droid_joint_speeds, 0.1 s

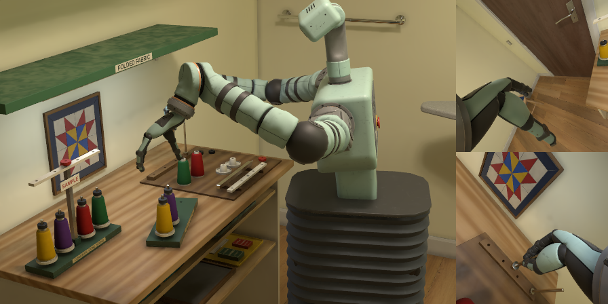R joints 57 55 -31 78 71 -87 61, 645 -352 182, 1 0 -100, 98 -19 1, 0, tips 14 34 104, 18 42 104, 3 45 105. L joints -9 103 42 104 114 -115 97, 409 522 394, 0 0 -100, -71 -71 0, 81, tips 13 10 103, 18 -89 104, 3 -90 105. Torso joints 246. Base. Camera -63 1917 948, 21 -92 -34, -98 -21 -3

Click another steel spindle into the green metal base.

[0.07, -0.11, -0.10, 0.56, 0.15, -0.37, 0.35, 1.00, 0.000, 0.000, 0.000, 0.000, 0.000, 0.000, 0.003, -0.011, -0.005, 0.00, -0.01, 0.01, 0.00, 0.00, -0.01, 0.00, 0.00, 0.000, 0.000, 0.000, 0.000, 0.000, 0.000, 0.000, 0.000, 0.000, 0.000, 0.000, 0.000, 0.00]
